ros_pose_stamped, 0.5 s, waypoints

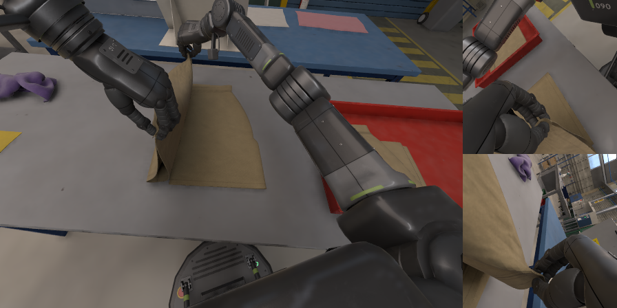R 795 -80 137, 51 2 -86, 35 91 23, 0, tips 15 47 121, 22 60 126, 4 58 125, -13 53 122, -27 54 109. L 373 44 225, 4 11 -99, 34 93 12, 0, tips 19 -49 120, 23 -61 126, 4 -60 125, -12 -55 122, -28 -56 109. Base. Head -17 49. Camera 143 -23 459, 51 -20 -84, -29 -96 5
right_pose: {position: {x: 0.7950, y: -0.0801, z: 0.1373}, orientation: {x: 0.206, y: 0.942, z: 0.065, w: 0.257}}
right_gripper: {position: 0.0000}
right_thumb: {thumb_x: 0.0152, thumb_y: 0.0475, thumb_z: 0.1211}
right_index: {index_x: 0.0215, index_y: 0.0602, index_z: 0.1260}
right_middle: {middle_x: 0.0036, middle_y: 0.0581, middle_z: 0.1254}
right_ring: {ring_x: -0.0128, ring_y: 0.0528, ring_z: 0.1216}
right_little: {little_x: -0.0273, little_y: 0.0543, little_z: 0.1092}
left_pose: {position: {x: 0.3735, y: 0.0442, z: 0.2253}, orientation: {x: 0.175, y: 0.983, z: 0.060, w: 0.010}}
left_gripper: {position: 0.0000}
left_thumb: {thumb_x: 0.0187, thumb_y: -0.0487, thumb_z: 0.1205}
left_index: {index_x: 0.0234, index_y: -0.0609, index_z: 0.1255}
left_middle: {middle_x: 0.0044, middle_y: -0.0597, middle_z: 0.1254}
left_ring: {ring_x: -0.0122, ring_y: -0.0546, ring_z: 0.1216}
left_little: {little_x: -0.0280, little_y: -0.0561, little_z: 0.1092}
base: {forward: 0.0000, left: 0.0000, turn_left: 0.000}
head: {pan: -0.300, tilt: 0.849}

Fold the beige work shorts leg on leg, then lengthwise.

right_pose: {position: {x: 0.7958, y: -0.0759, z: 0.1378}, orientation: {x: 0.205, y: 0.942, z: 0.066, w: 0.257}}
right_thumb: {thumb_x: 0.0164, thumb_y: 0.0535, thumb_z: 0.1185}
right_index: {index_x: 0.0205, index_y: 0.0493, index_z: 0.1219}
right_middle: {middle_x: 0.0038, middle_y: 0.0536, middle_z: 0.1230}
right_ring: {ring_x: -0.0128, ring_y: 0.0528, ring_z: 0.1217}
right_little: {little_x: -0.0272, little_y: 0.0542, little_z: 0.1092}
left_pose: {position: {x: 0.3745, y: 0.0476, z: 0.2256}, orientation: {x: 0.175, y: 0.983, z: 0.061, w: 0.010}}
left_thumb: {thumb_x: 0.0192, thumb_y: -0.0706, thumb_z: 0.1081}
left_index: {index_x: 0.0204, index_y: -0.0409, index_z: 0.1171}
left_middle: {middle_x: 0.0047, middle_y: -0.0497, middle_z: 0.1209}
left_ring: {ring_x: -0.0121, ring_y: -0.0547, ring_z: 0.1214}
left_little: {little_x: -0.0279, little_y: -0.0565, little_z: 0.1092}
base: {forward: -0.0011, left: -0.0027, turn_left: 0.000}
head: {pan: -0.302, tilt: 0.849}
